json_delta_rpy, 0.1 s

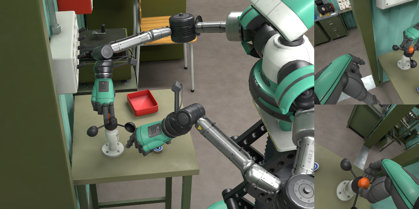R 588 -107 160, 0 0 -100, 10 100 0, 25, tips 18 26 124, 24 66 125, 6 66 125, -10 40 59, -22 40 53. L 484 151 256, -1 -41 -91, -100 0 1, 72, tips 15 12 123, 15 -106 124, 6 -44 74, -10 -40 67, -21 -39 60. Base. Camera 588 1137 1176, -10 -78 -62, -99 14 0

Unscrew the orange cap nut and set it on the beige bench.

{"right": {"grip": 0.29, "middle": {"middle_x": 0.0, "middle_y": 1.4, "middle_z": 0.1}}}
